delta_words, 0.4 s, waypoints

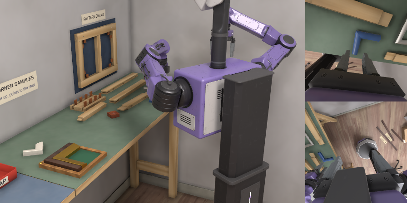R 359 480 1954, 0 100 0, 88 0 -48, 94. L 40 660 1960, 0 100 0, 43 0 90, 39. Base. Camera 761, 0 36 93, 100 0 0

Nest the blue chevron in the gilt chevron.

R right 0 L down 20 tipnear 1 open 9 B500500500
